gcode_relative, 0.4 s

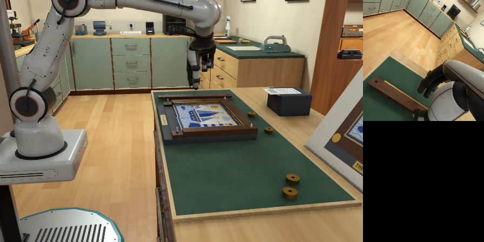R 628 114 78, 2 0 -100, 6 100 0, 39, tips 22 37 177, 34 97 178, 9 96 178, -14 57 93, -30 56 84. Base. Camera 429 -999 346, 12 93 -36, 99 -13 1

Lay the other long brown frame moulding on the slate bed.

G91 G1 X-0.7 Y1.2 Z-1.2 A0.0 B0.2 C0.4 S38.4
